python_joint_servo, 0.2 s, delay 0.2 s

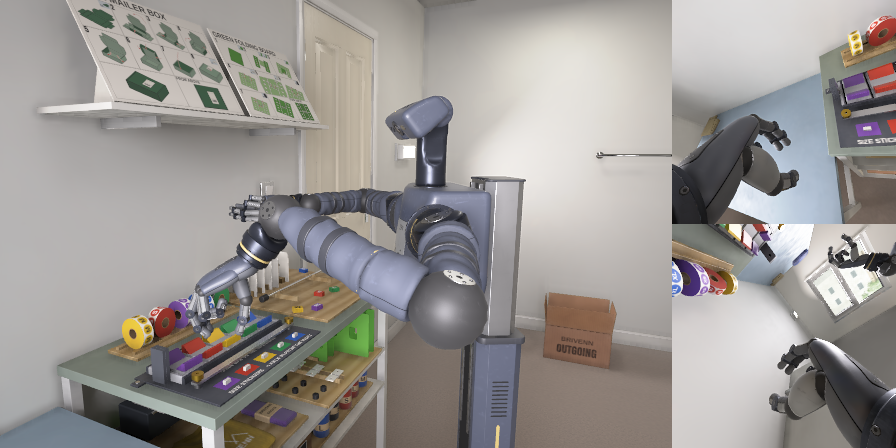R joints 86 79 -84 133 2 -23 -14, 556 -222 330, 98 -9 16, 11 98 -15, 38, tips 15 20 124, 24 74 125, 6 74 125, -10 40 66, -22 39 59. L joints 68 78 -53 125 69 -79 45, 478 330 193, 0 0 -100, -100 0 0, 38, tips 15 -20 124, 24 -73 125, 6 -73 125, -10 -40 66, -22 -39 59. Torso joints 680. Base. Camera 300 1069 492, -2 -99 -16, -100 2 0
right.servo_j([1.503, 1.373, -1.460, 2.322, 0.034, -0.402, -0.244])
right.gripper.move(0.038)
right.move_thumb(0.015, 0.020, 0.124)
right.move_index(0.024, 0.074, 0.125)
right.move_middle(0.006, 0.074, 0.125)
right.move_ring(-0.010, 0.040, 0.066)
right.move_little(-0.022, 0.039, 0.059)
left.servo_j([1.194, 1.365, -0.916, 2.180, 1.211, -1.385, 0.781])
left.gripper.move(0.038)
left.move_thumb(0.015, -0.020, 0.124)
left.move_index(0.024, -0.073, 0.125)
left.move_middle(0.006, -0.073, 0.125)
left.move_ring(-0.010, -0.040, 0.066)
left.move_little(-0.022, -0.039, 0.059)
torso.move(0.680)
base.move(0.000, 0.000, 0.000)

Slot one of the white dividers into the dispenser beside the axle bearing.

right.servo_j([1.511, 1.369, -1.360, 2.277, 0.510, -0.803, 0.175])
right.move_middle(0.006, 0.073, 0.125)
right.move_little(-0.021, 0.039, 0.059)
left.servo_j([1.194, 1.366, -0.916, 2.181, 1.212, -1.384, 0.782])
left.move_thumb(0.015, -0.019, 0.124)
left.move_index(0.024, -0.073, 0.126)
left.move_little(-0.021, -0.039, 0.058)
base.move(0.000, 0.000, -0.001)
